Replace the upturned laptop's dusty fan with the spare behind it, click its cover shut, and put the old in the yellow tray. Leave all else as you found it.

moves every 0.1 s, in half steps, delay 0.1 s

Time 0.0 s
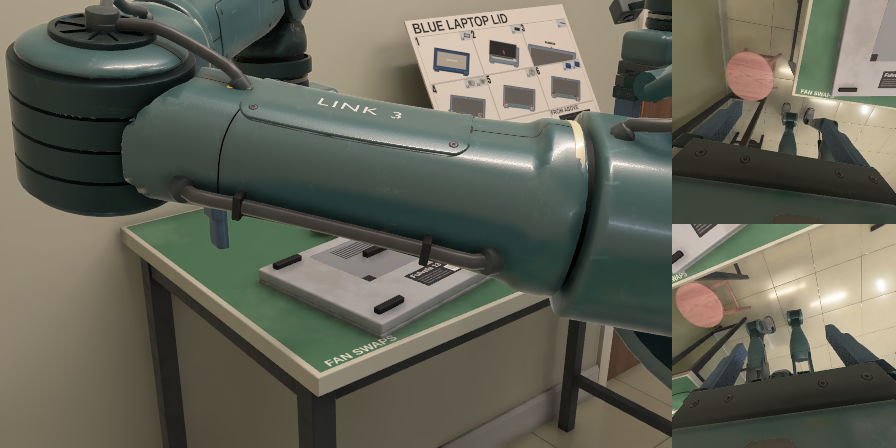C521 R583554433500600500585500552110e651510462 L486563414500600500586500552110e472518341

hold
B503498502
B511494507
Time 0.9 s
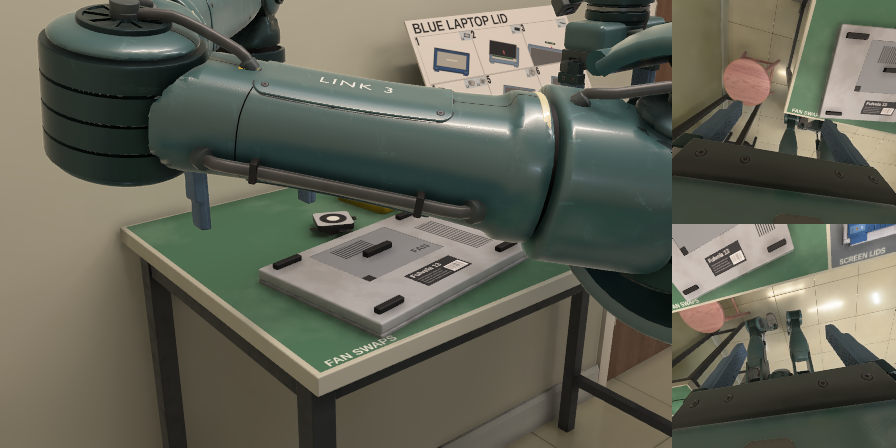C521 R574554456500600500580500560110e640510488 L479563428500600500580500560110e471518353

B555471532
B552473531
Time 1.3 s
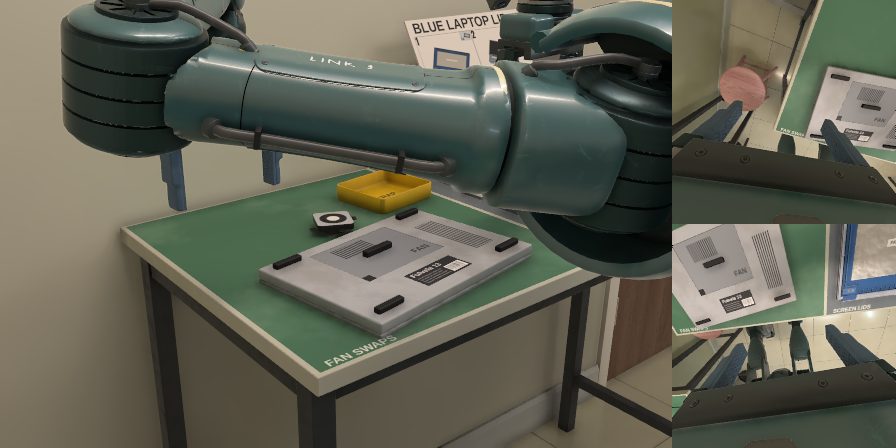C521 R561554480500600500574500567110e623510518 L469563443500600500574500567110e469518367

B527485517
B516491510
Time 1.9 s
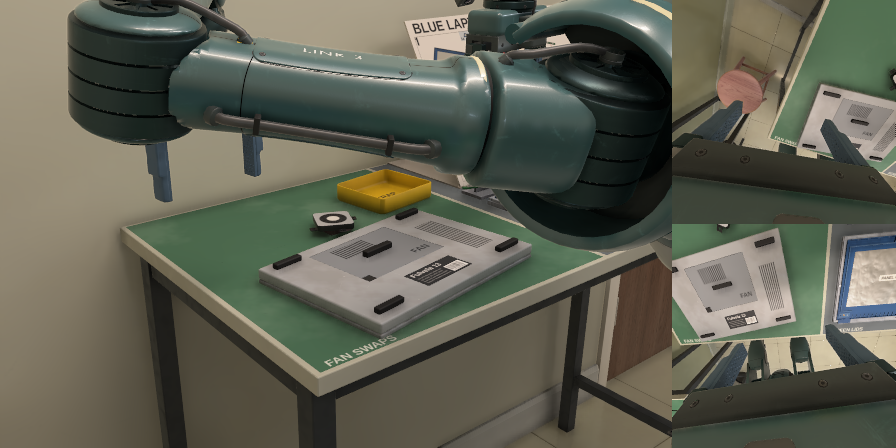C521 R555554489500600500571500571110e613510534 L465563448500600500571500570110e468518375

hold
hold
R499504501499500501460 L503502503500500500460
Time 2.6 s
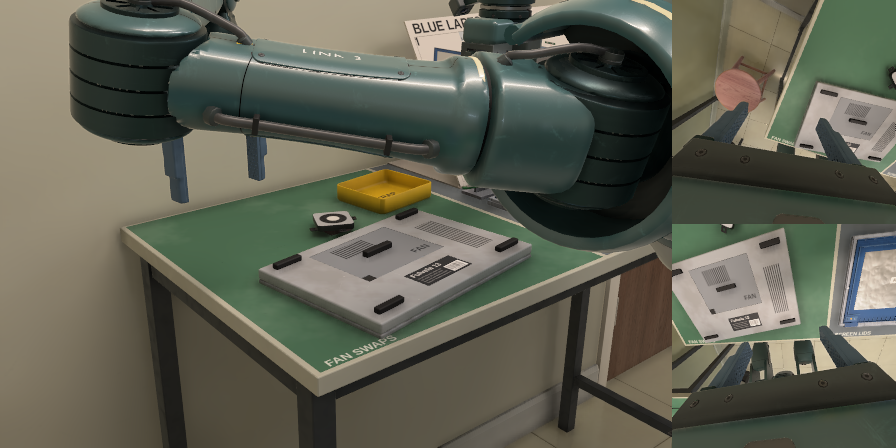C521 R552558490496600496571505571090e614514535 L468565451500600500571500570091e468519377

R443590523475500526460 L575542552
R442590524476500527460e527568507 L579542554e504506564
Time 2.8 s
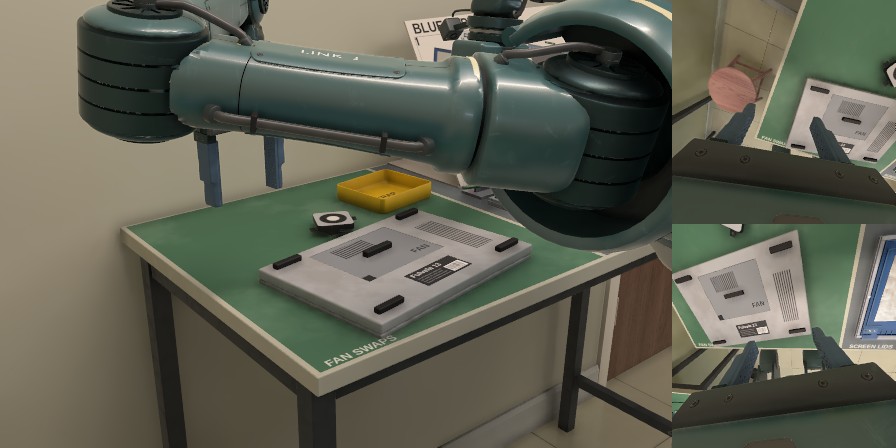C521 R547567492488599488570517570071e617521537 L475569456500600500571500571072e467520382

R445588524476500527460e523564503 L578542552e507506564
R448582521476502524460 L578542552e511512571
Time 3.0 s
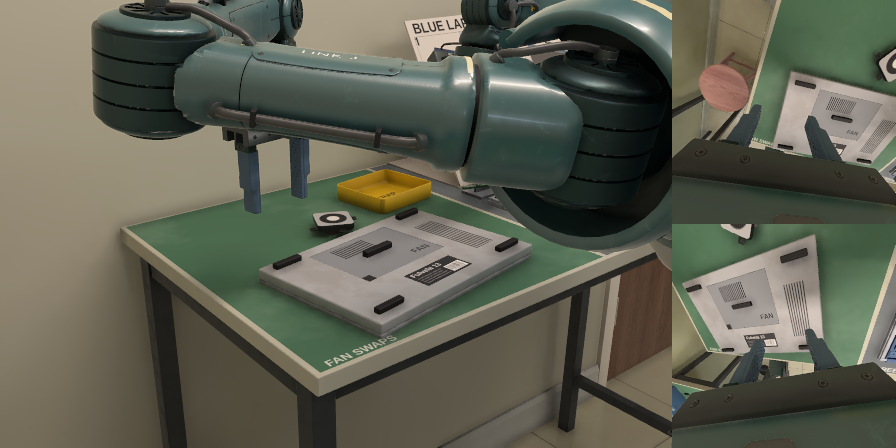C521 R540577495479595478567530567053e619529537 L484574462500600500571500570062e468521389

R459564518482502518460 L578544552e516514572
R472542511489500514465 L578544552e521512575
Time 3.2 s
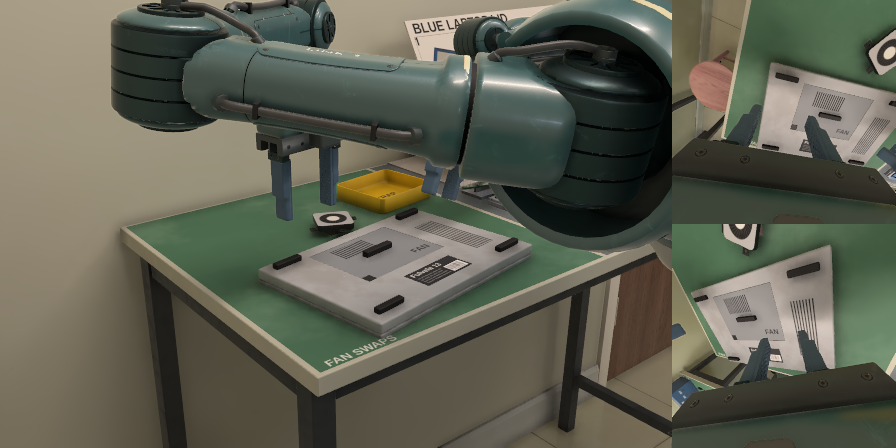C521 R534586497470591470564542564035e621536537 L492578467500600499571501571062e469522397

R486522506494500508500 L575540549501500499500
L568536545
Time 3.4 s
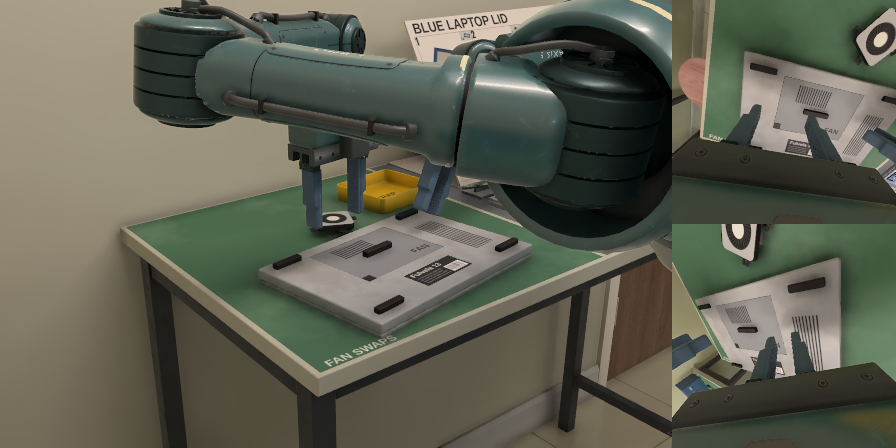C521 R531591499466587465562549562016e622540537 L501583473500600499571501571062e471523405

L552528535
L535520524
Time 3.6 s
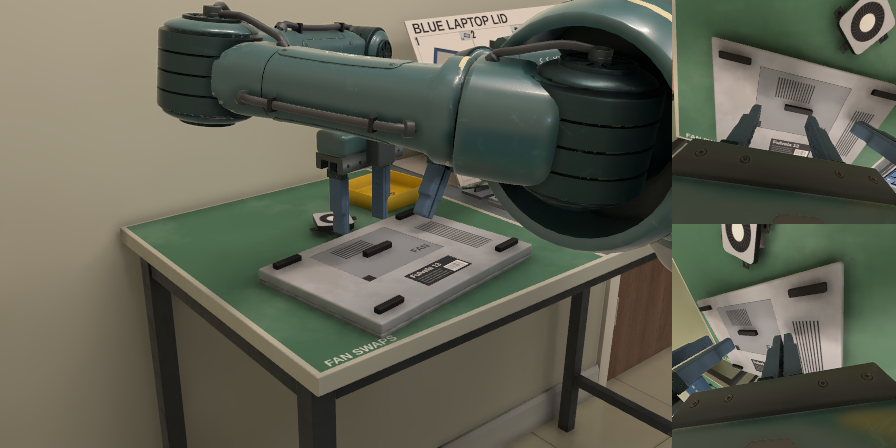C521 R531592499465587465561550561000e622541537 L509587478500600500571500571062e474525413

L518510513
hold
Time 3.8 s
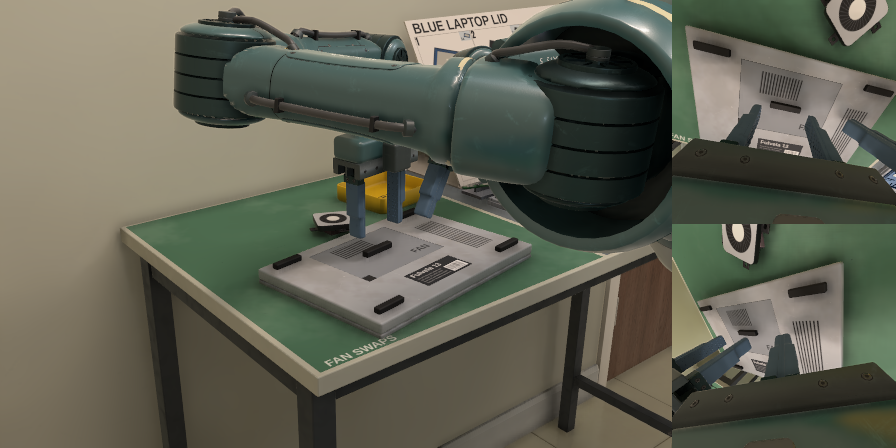C521 R531592499465587465561550561000e622541537 L513590481500600500571500571062e476527417

hold
hold
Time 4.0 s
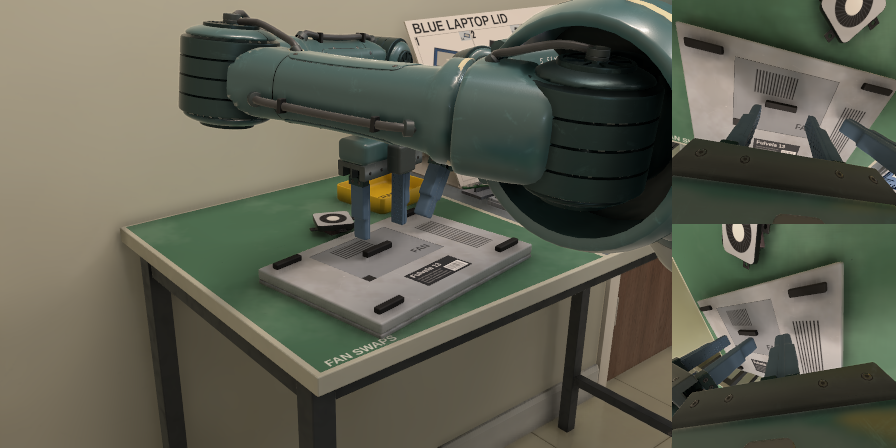C521 R531592499465587465561550561000e622541537 L514590482500600500571500571062e477527417

hold
hold
hold
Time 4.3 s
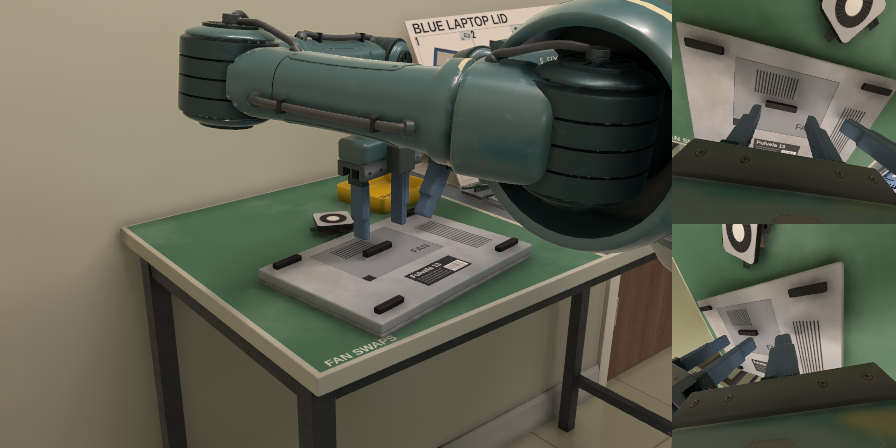C521 R531592499465587465561550561000e622541537 L513590482500600500571500571062e477527417

R497514494 L496512499500500500503
R494528492 L493526496
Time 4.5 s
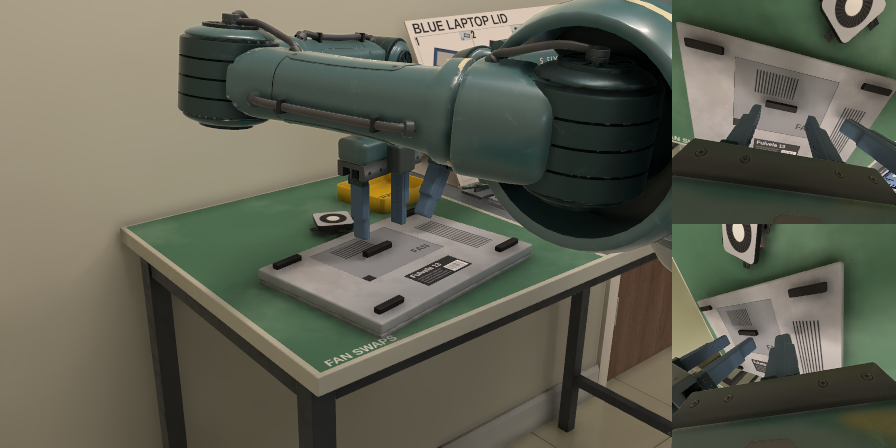C521 R531592499464587465561550561000e622541537 L513590482500600500571500570063e477527417

R496530493 L494528497
R499524496 L496522499
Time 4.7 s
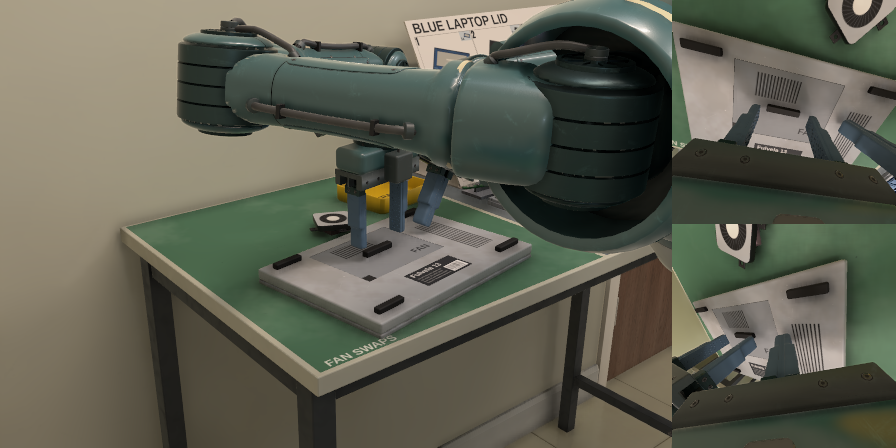C521 R530596498465587465562550561000e621543537 L512594481500600500571500571065e476529417

R500520497 L499518499
R500524497 L500516500
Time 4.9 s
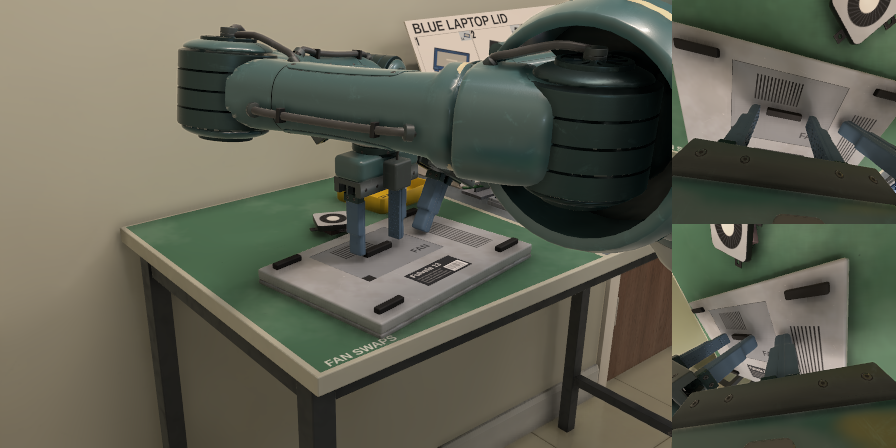C521 R530597498464586465561550561000e621543537 L512596481500600500571500571065e476530417

L499510501
R500526497
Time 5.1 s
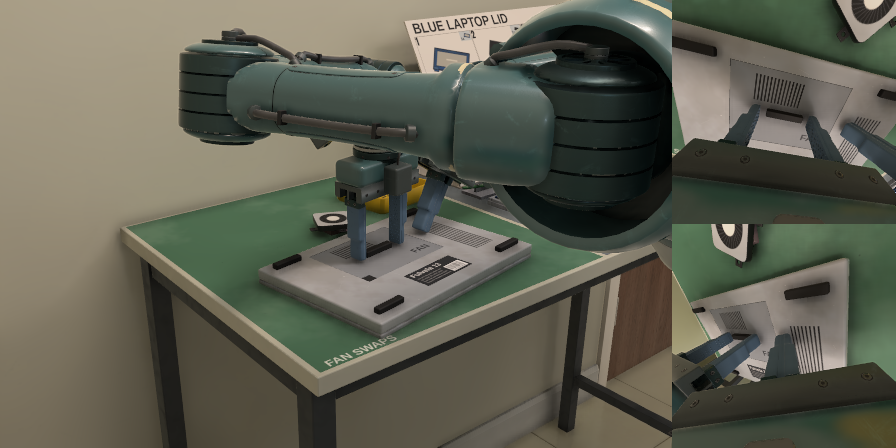C521 R530597498464586465561551561000e621543537 L512597481500600500571500571065e476531417

hold
L499500501499500501473
hold
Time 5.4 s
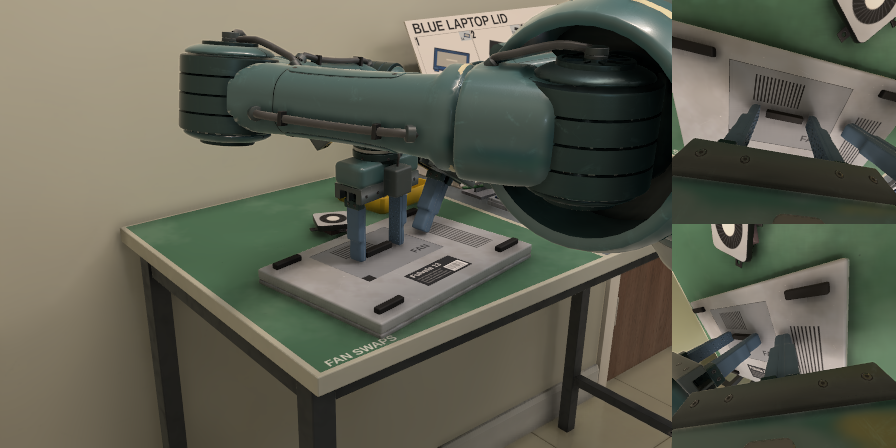C521 R530597498464586465561551561000e621543537 L512597481500600500571500571065e476531417

L499502501500500500500
hold
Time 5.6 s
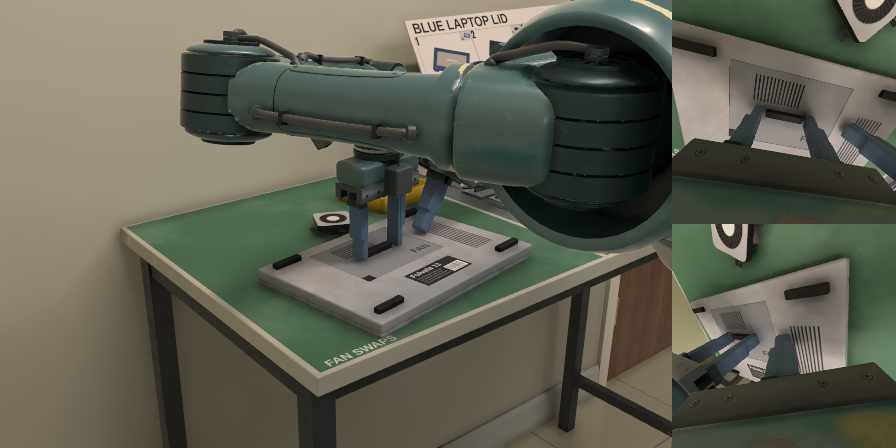C521 R530597498464586464561551561000e621543537 L512597481499600500571501570053e476531417

hold
hold
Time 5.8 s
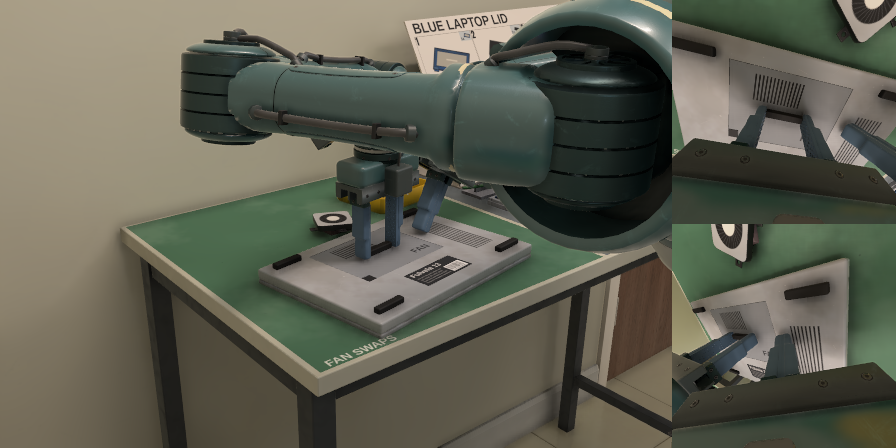C521 R530597498464586464561551561000e621543537 L512597481499600500571501571048e476531417

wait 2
R500532497 L497494500
R499538496 L497486500
R500540497 L499478501
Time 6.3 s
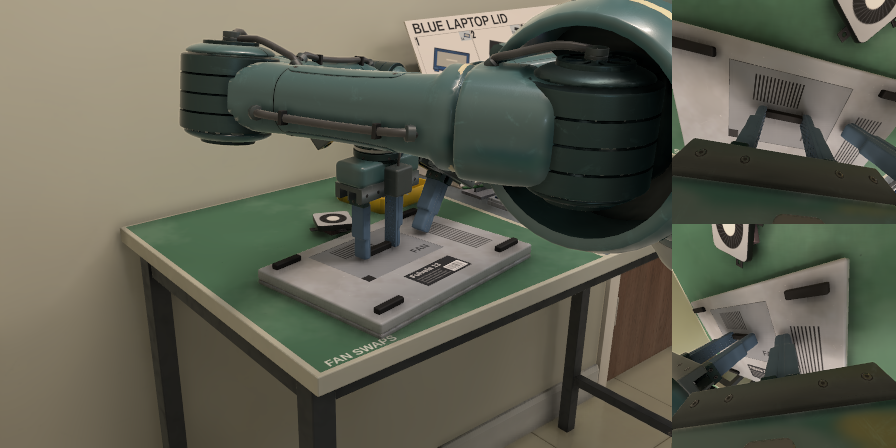C521 R530597498463586464561551561000e621544537 L512596481499600500571501571048e476530417

L497480503
L497480503
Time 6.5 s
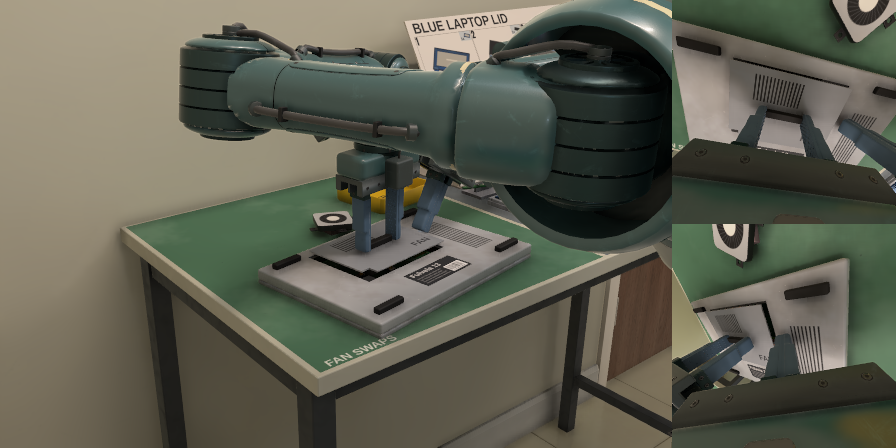C521 R530597498463586464561551561000e621544537 L512594481499600500571501571048e476530417

L497480503
L496474504
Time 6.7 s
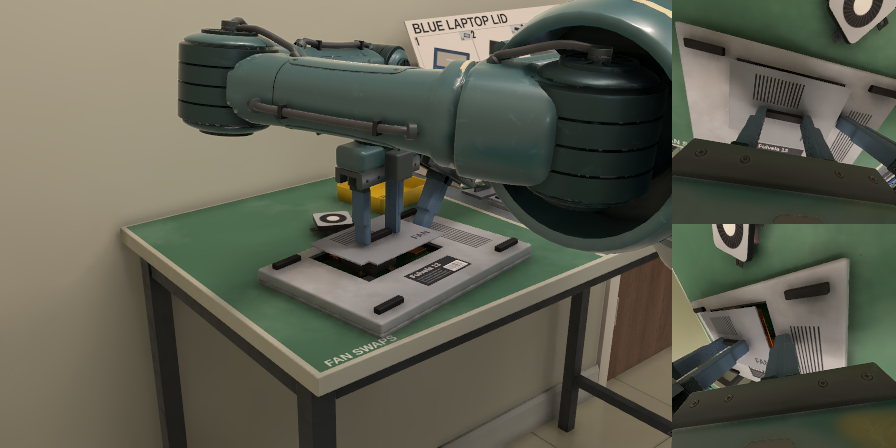C521 R530597498463586464561551561000e621544537 L512592481499600500571501571048e476529417

R500536497 L487470507e500476497
R500520497 L465480513
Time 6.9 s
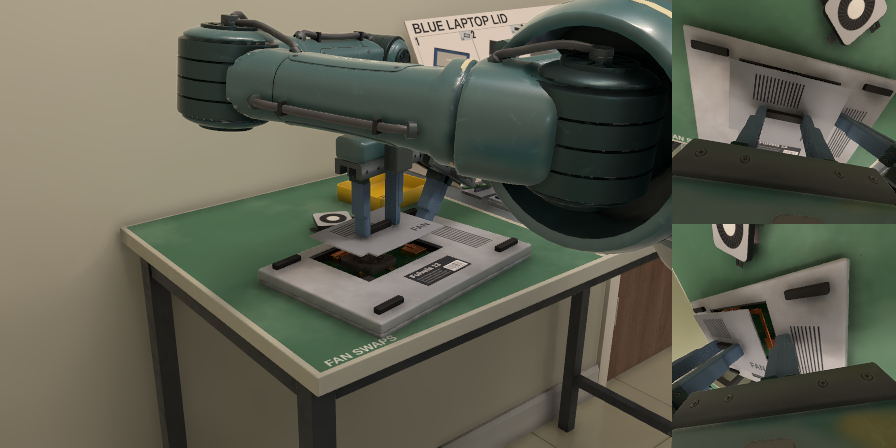C521 R530597498463586464561551561000e621544537 L512588481499600500571500571048e476526416

R500498497 L439494521
R494472492504500496500 L419502527
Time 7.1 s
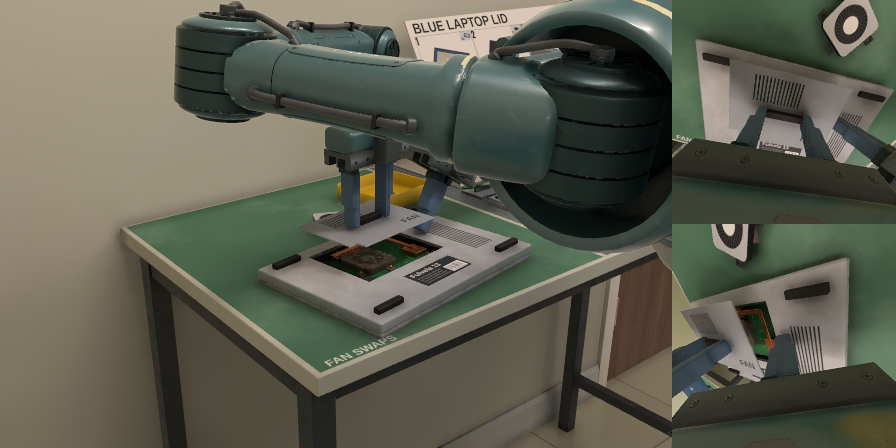C521 R530597497465587464562550561000e621543537 L505587483500600500571500571048e476525415

R484448484508500494540 L408504530
R472464472516500484540 L402506530
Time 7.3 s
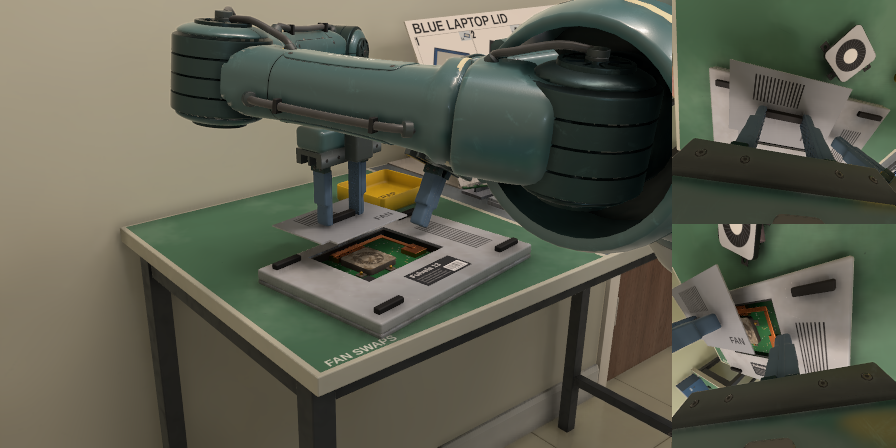C521 R529593496466588466562548562000e619542537 L498587486500600500571500571048e475526415

R460492460521500479540 L401508531
R456506456524500476540e388466473 L401510531e510504521
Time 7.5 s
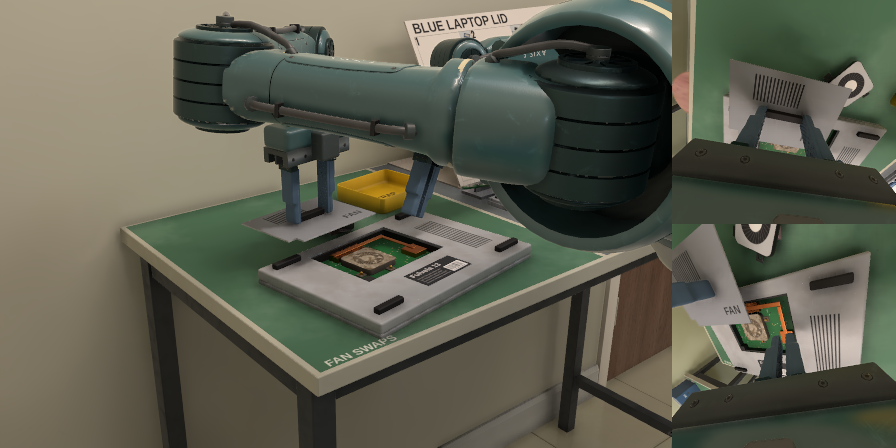C521 R525590493472592472565540565011e613539536 L487588489500600500571500571048e476527415

R457506458525500474540 L404512531
R459506456525500474539 L415524528
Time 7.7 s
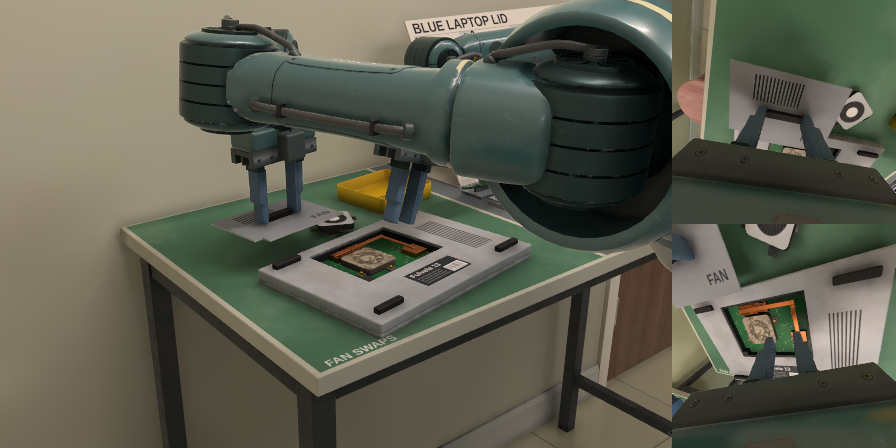C521 R520590488481596481568527568030e600535533 L476588493500600500571500571048e477528417

R460506458524500476500 L432544523
R466504466521500482500 L460554514
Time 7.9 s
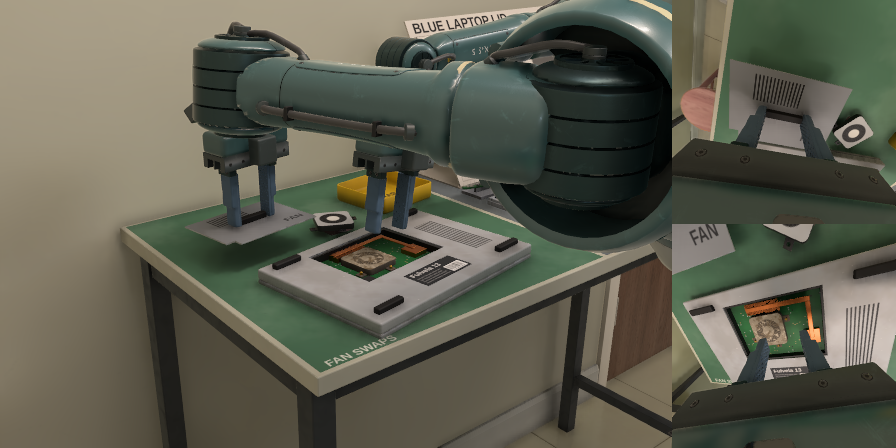C521 R516591484491599490570514570048e588532528 L467592495500600500571500571048e479530421

R474502472517500486500 L487554507
R487502484508500491500 L501542501
